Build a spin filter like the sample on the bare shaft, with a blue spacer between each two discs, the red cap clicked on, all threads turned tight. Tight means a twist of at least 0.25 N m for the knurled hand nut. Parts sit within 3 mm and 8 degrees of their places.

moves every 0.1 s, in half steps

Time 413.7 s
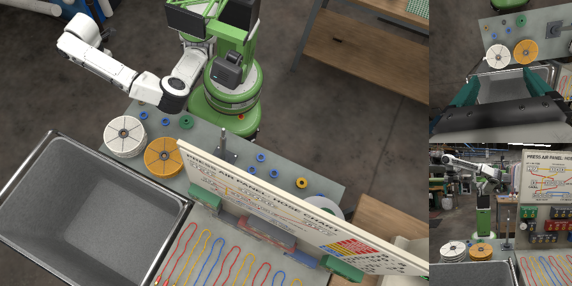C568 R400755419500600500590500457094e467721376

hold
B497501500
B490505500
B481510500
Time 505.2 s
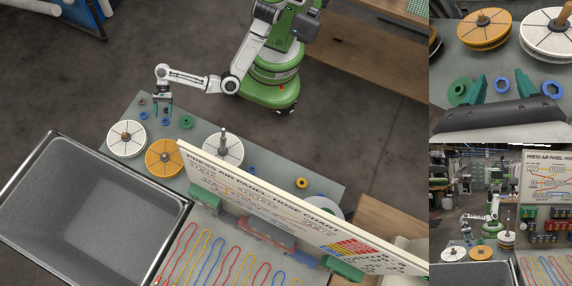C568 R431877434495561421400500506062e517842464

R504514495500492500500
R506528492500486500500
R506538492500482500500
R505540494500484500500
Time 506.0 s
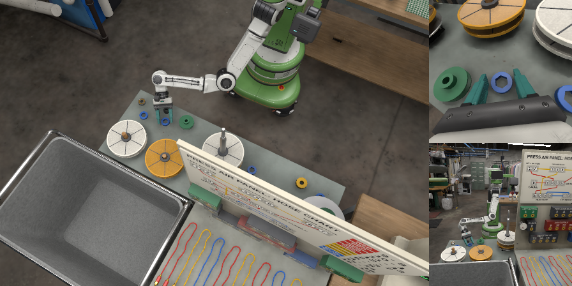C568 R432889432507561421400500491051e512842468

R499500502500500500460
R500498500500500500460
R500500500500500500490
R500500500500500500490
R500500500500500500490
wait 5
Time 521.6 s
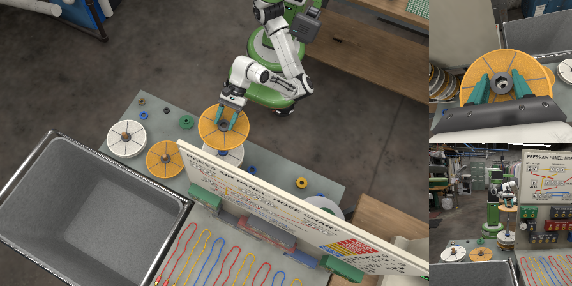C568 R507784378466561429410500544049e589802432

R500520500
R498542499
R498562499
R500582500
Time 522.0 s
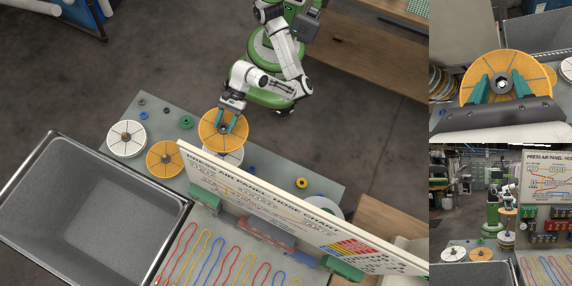C568 R506793378466561429410500544049e590808434

R502588501
R500580503
R502566501
R500560500
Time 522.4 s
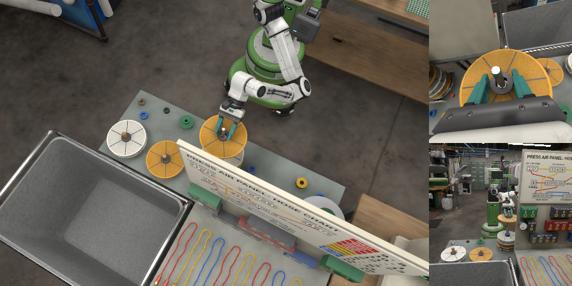C568 R507810378466561429410500544049e592820441

R500562500
R500576500
R500590500
R500598500
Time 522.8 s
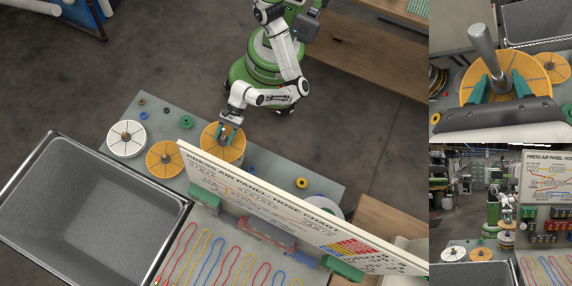C568 R506826378466561429410500544049e593830449

R500596500
R500584500e509532536
R500566500e514514524
R502542501
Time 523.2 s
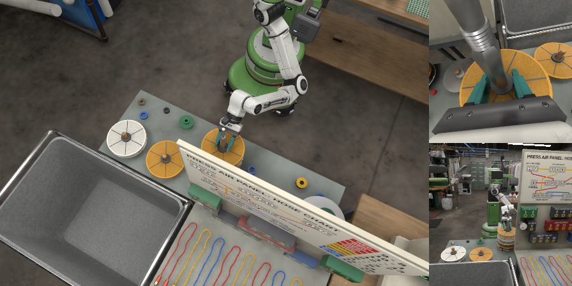C568 R506844378466561429410500544049e595838457

R502522501
hold
hold
R500500500500500500513
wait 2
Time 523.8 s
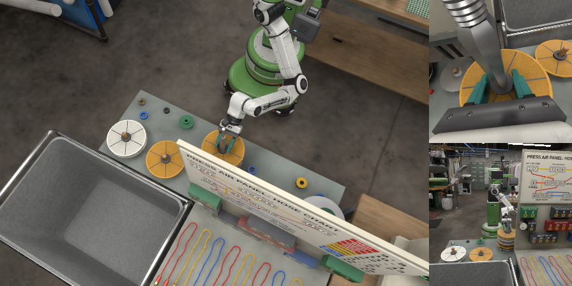C568 R507847378466561429410500544049e595839458

hold
hold
hold
hold
hold
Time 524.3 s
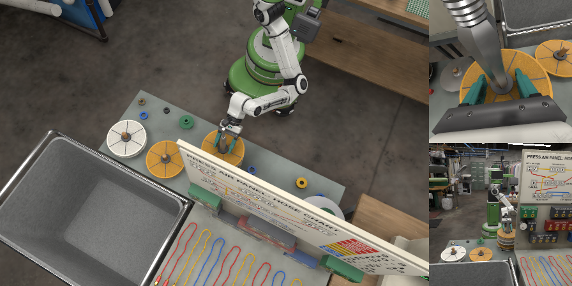C568 R507847378466561429410500544062e595839458

R504494508
R506486518
R511474537
R509468556
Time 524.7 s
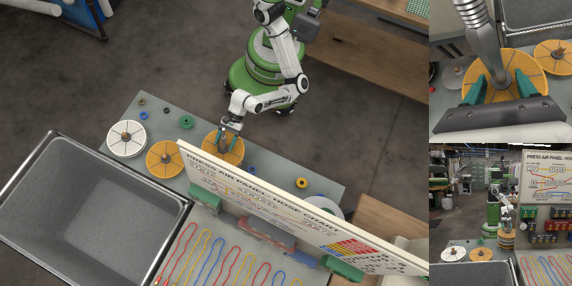C568 R508844382466561429410500544062e597839459

R492470573501502498500
R466480580
R438492576500504500500
R418502570500506500500e444516483
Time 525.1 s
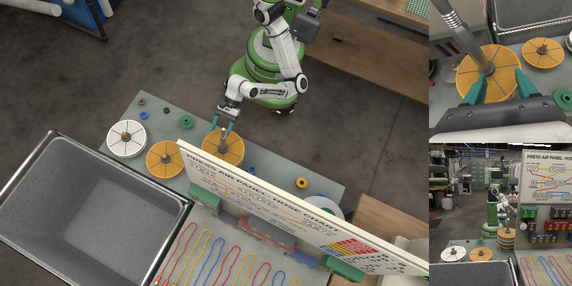C568 R502840397465561429411500545062e595841460

R406510562500508500500e431516477
R401514556500508500500e425512478
R399520552500506500500e422510478
R398524549500506500500e421508483
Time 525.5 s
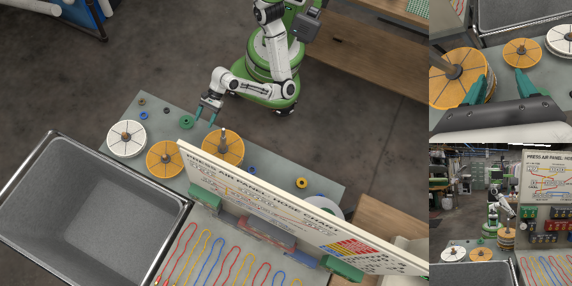C568 R481843409461561431413500550062e579843455

R400528547500506500500e420510487
R401528546500506500500e421508493
R401530546500506500500
R401530546499506502500
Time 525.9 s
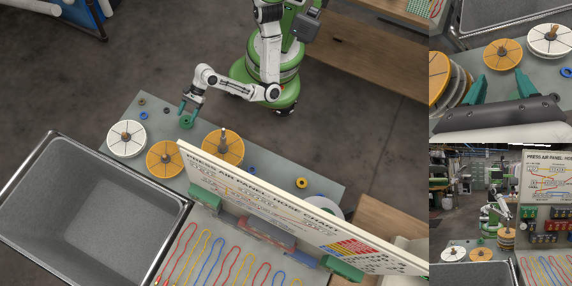C568 R460849419459562433415501553062e562845453

R401532546499508502500
R401532546502508501500
R399532545500506500500
R401534543500506500500
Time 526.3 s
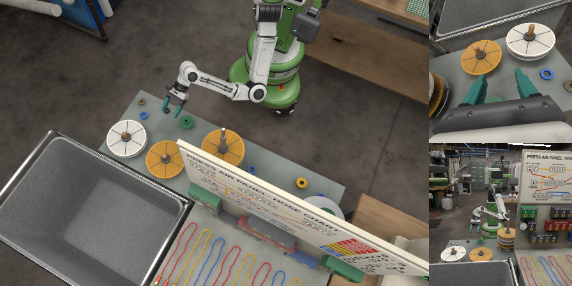C568 R439856429455562435418500557062e545844453

R401536543499508502500
R402536542500508503500
R402538542500508500500
R404542538500508500500
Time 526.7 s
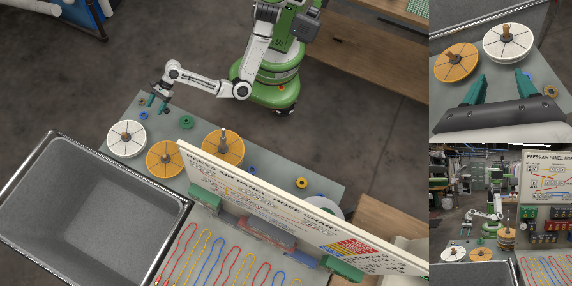C568 R418864438452562437421500561062e527841456

R412552532
R423554522500506503500
R445546514500506500500
R468532505500506500500
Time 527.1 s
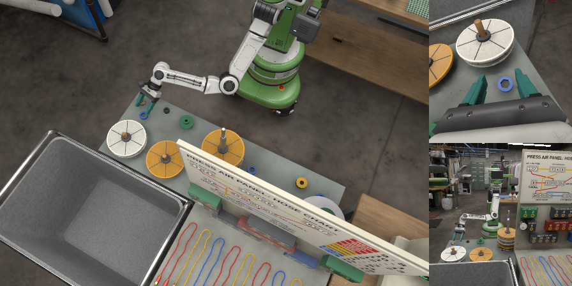C568 R402875444450562439423501564062e514838461

R486516501
hold
hold
hold
hold
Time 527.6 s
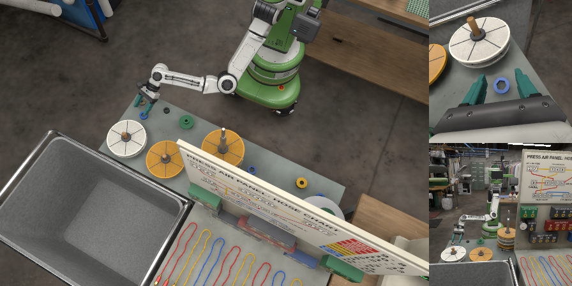C568 R400877444449562440424500565062e513837462

hold
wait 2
R501504498500494500500
R501512496500486500500
R501524493500476500500
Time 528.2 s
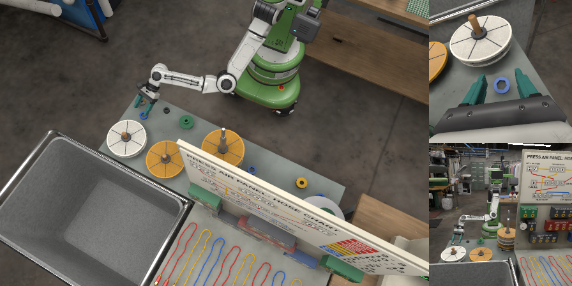C568 R400878443452562438421500562062e512837463

R503532490500470500500
R503536493500472500500
R502538494499480502460
R501532498500490500460
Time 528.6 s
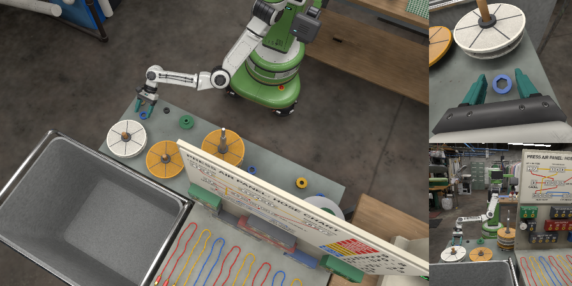C568 R401886441464561430411500546062e505837469

R502522501500496500460
R500510500
hold
R500500500500500500460
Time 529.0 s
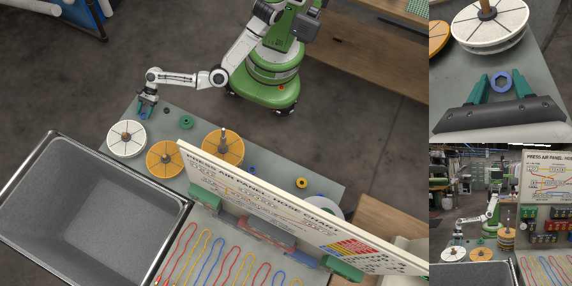C568 R401889441465561429410500544046e504837470

R500498500500500500460
R500498500500500500490
R500498500500500500490
R502500501500500500490
hold
R500500500
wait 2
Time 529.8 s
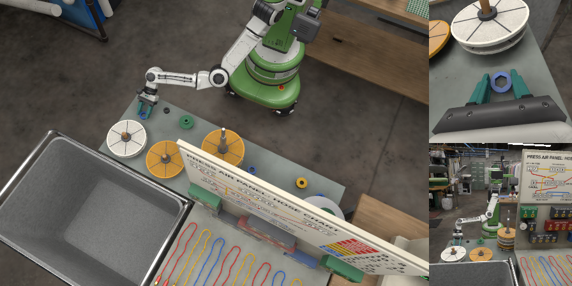C568 R401889441465561429410500544044e504837470

hold
R503488500
R505472497
R515448491
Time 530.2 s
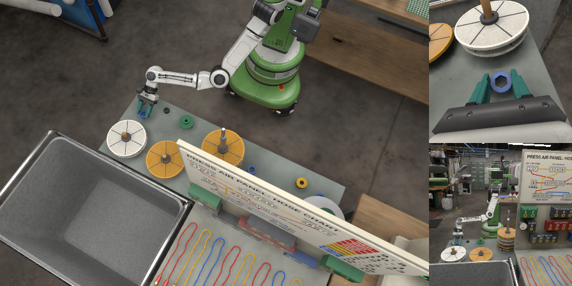C568 R402885441465561429410500544044e504837469

R527428483
R541418474
R554418469
R563420464
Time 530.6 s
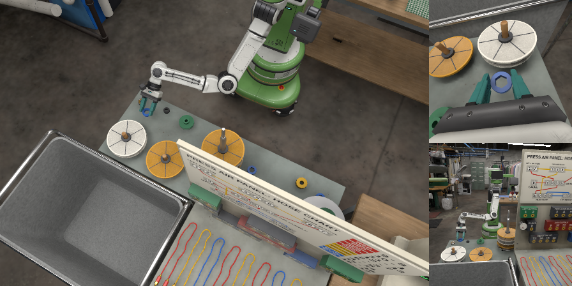C568 R411868436465561429411500545044e513837461

R567422459e557506464
R568424457
R570426459
R571426457
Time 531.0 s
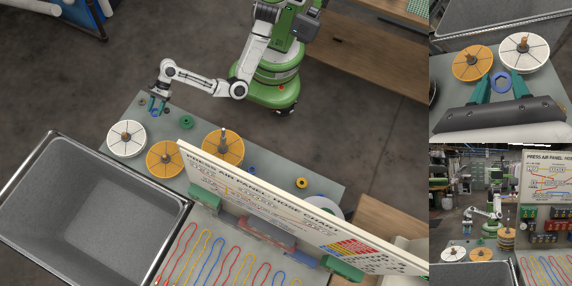C568 R425853427465561429410500545044e525838454

R572426456
R572428456
R571428457
R571428457
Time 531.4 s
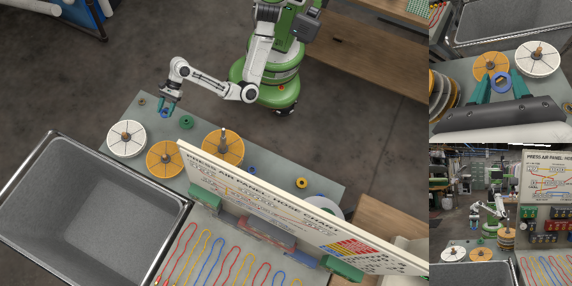C568 R440837418465561429410500545044e536835447

R572428456
R572428456
R571428457
R571428457
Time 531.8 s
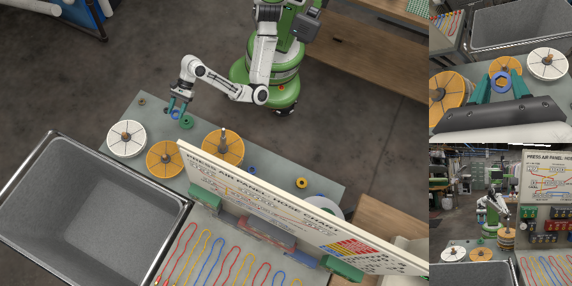C568 R456822409465561429410500544044e546830440

R571428457e543474478
R571428457e542474480
R571430457
R572430456
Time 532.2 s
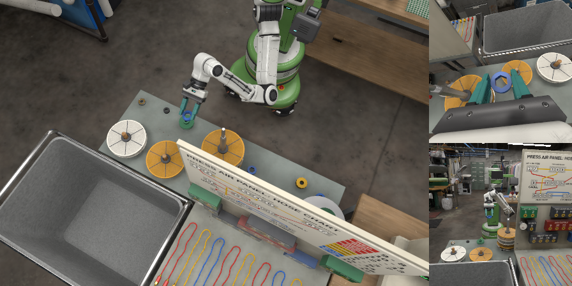C568 R471807400465561429410500544044e556824436

R572430456e566442469
R575434455e587416465
R578436455e597410473
R579442453e584434488
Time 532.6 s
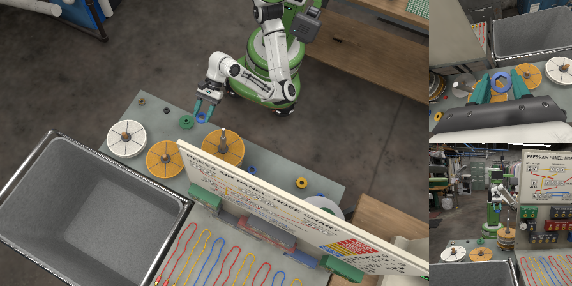C568 R487794390465561429410500544044e572809429

R582454450e572470504
R582470450
R579486453
R559500465
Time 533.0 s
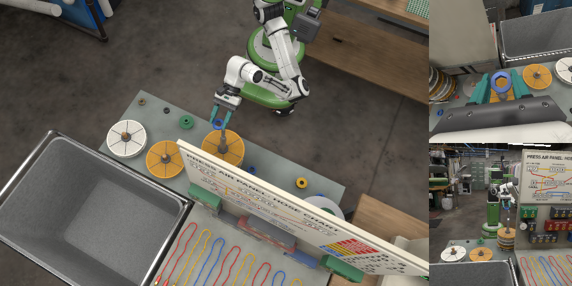C568 R503788380465561429410500544044e586805431

R539506477
R518504491
hold
hold
hold
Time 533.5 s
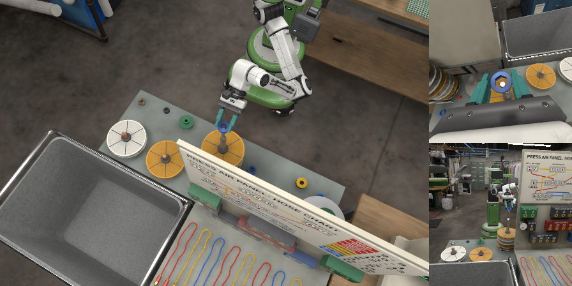C568 R507789378465561429410500544044e589806433

hold
hold
R500510500500502500500
R500524500
R500550500
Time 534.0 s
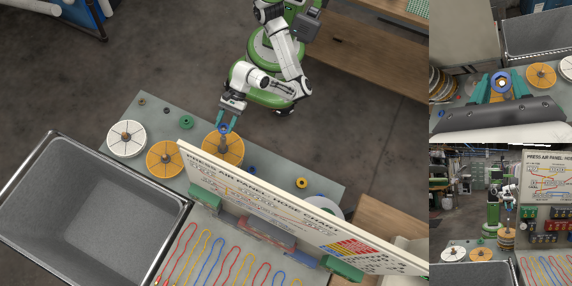C568 R507793378464561429411500545044e590808434

R500574500
R500588500
R499588502
R500574503
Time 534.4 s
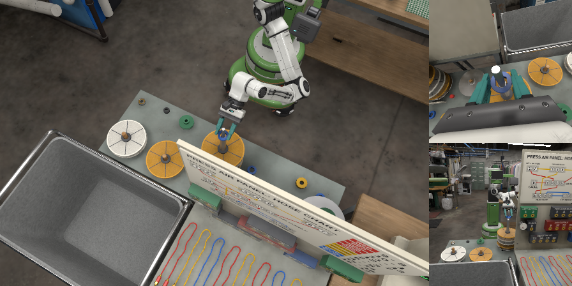C568 R506811378464561430411500545044e592821441

R500562503
R500564500
R500576500e498554540
R500590500e501558547
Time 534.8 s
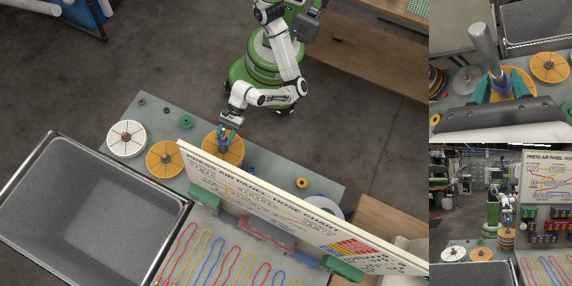C568 R506826378464561430411500545044e592831448

R500596500e514538543
R500588500e523518532
R500572500e526502519
R502546501e518498509
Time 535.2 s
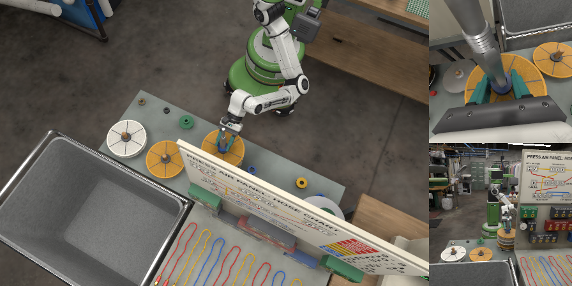C568 R506843378465561429411500545044e596836456

R501522498
R500506500
hold
hold
R500500500500500500513
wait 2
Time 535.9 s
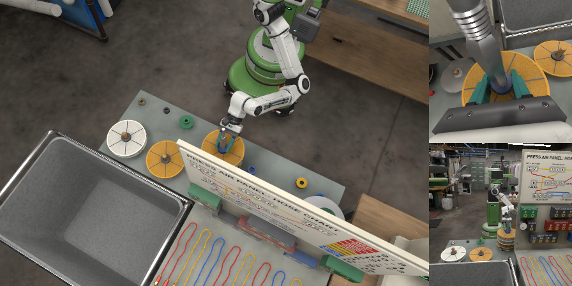C568 R506845378464561429411500545044e597836456

hold
hold
hold
hold
hold
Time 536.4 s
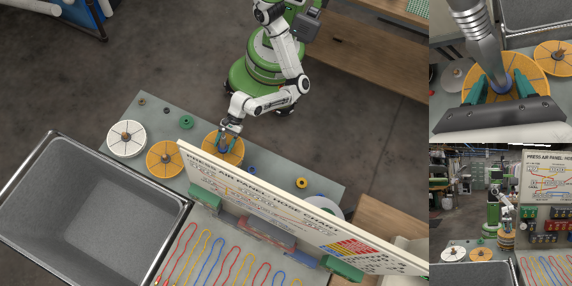C568 R506845378464561429411500545057e597836456

R504492508
R508486519
R513474539
R509468556
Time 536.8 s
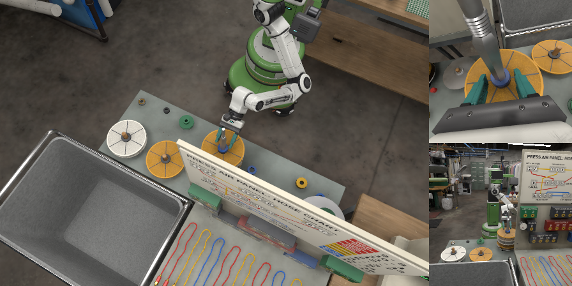C568 R508841383464561429411500545057e599836458

R487472570
R458484574500502500510
R427496562501504498500
R404504546501504498500e428508465
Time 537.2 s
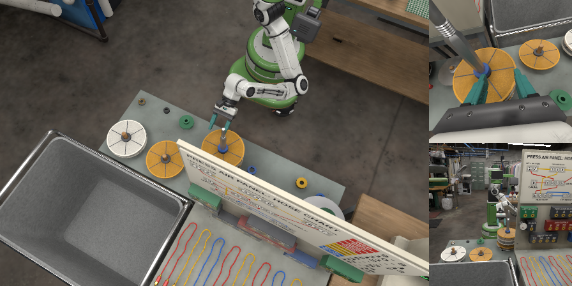C568 R498838397463562430412500547057e595837456

R392510531500504500500
R389514523500504500500
R388514515500504500500
R386514513500506500500
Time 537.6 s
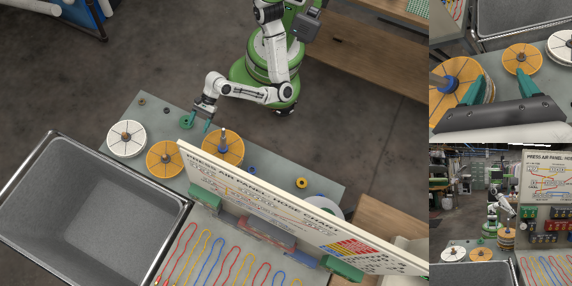C568 R474841401462562432413500549067e577837448

R386514513
R387514512499504502500e405492480
R386514510499504502500e406490486
R387514509499506502500e406484488
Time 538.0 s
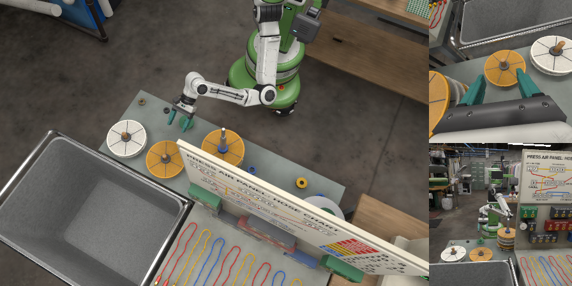C568 R450844404459562433414500552067e557835443

R387514509
R387516509500504500500
R387516509500504500500
R387516509499506502500
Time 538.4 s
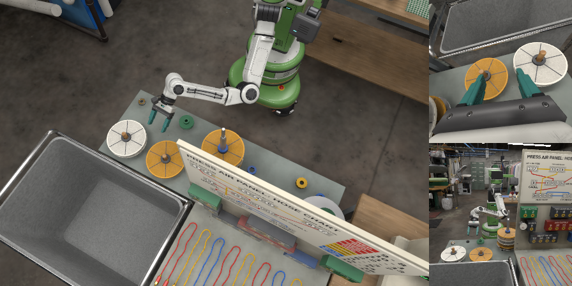C568 R426848406458562434416501554067e536829442

R388516507
R387520506499506502500
R388522505
R392528503502506501500
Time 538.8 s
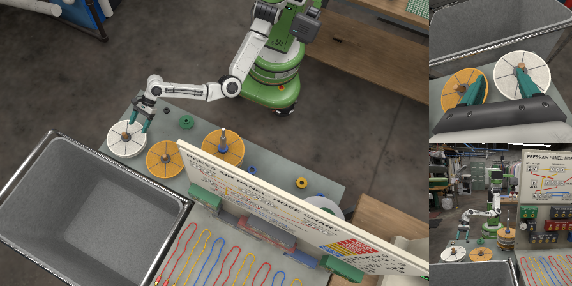C568 R402853407456562435418500557067e515822446

R400536496502506501500
R414544492
R439540492499504502500
R467530494
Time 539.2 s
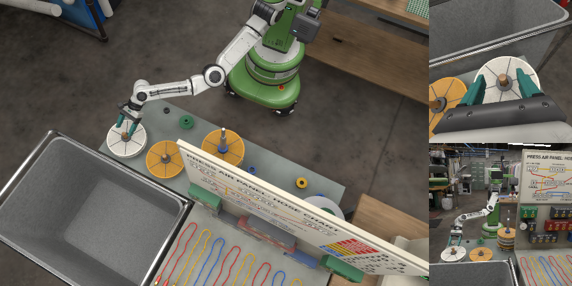C568 R386861407454562436419500559067e497814456

R488516493
hold
R501498496
hold
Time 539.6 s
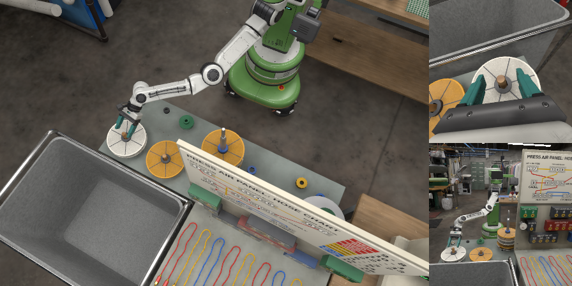C568 R385863406453561437420500559067e495813457

hold
hold
hold
R501498498
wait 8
R499500502
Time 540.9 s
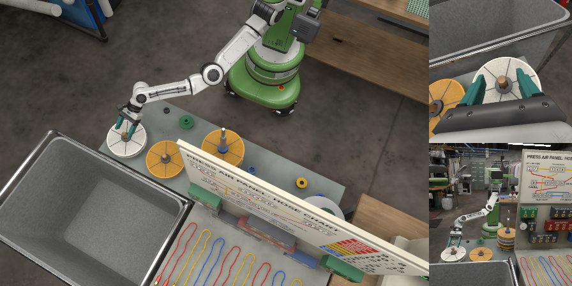C568 R386863406453561437420500559067e495813457

hold
hold
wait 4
R500506500
R500514497500498500500
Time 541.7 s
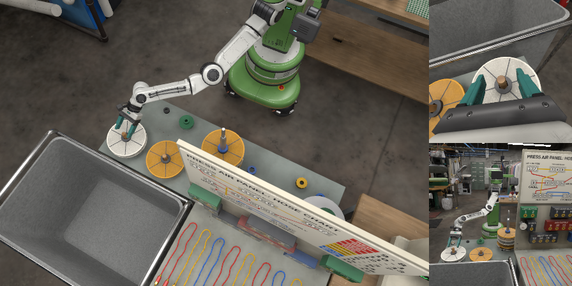C568 R385863406453561437420500559067e495813457

R497528495500496500500
R493538492500496500500
R495542496
R498536496500498500460
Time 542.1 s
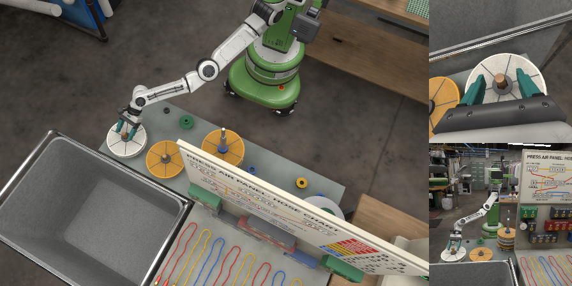C568 R384870404455561436418500557067e490811462

R500528500500498500460
R500516500500500500460
R502506501500500500460
R500500500500500500460
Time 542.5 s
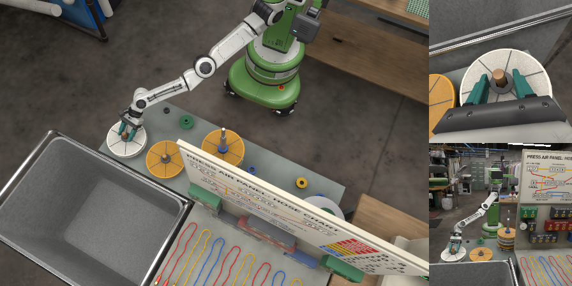C568 R384875404455561435418500557050e487810465

R500500500500500500460
R500500500500500500490
R500500500500500500490
R500500500500500500490
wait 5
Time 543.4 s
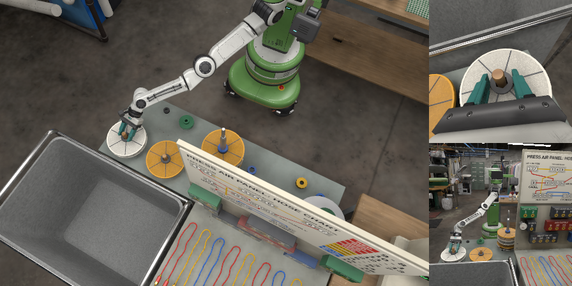C568 R384875404455561435418500557049e486810465

R500490500
R500476500
R500454500
R502438501
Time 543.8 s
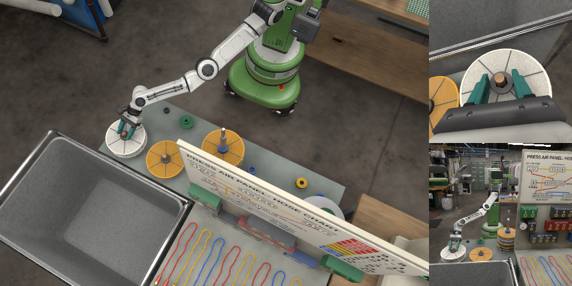C568 R384868404455562435418500557049e489811462

R503426500
R506420499
R517416495
R532414492
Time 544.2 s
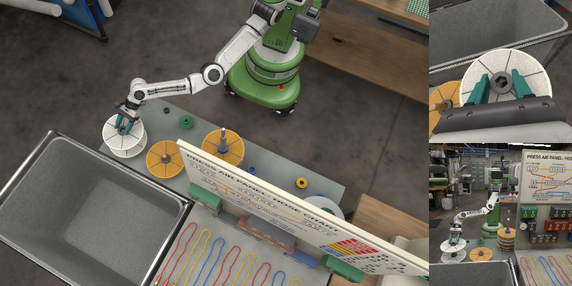C568 R387852404455562435418500557049e495810455

R553414486
R567418485
R578424483
R582428482
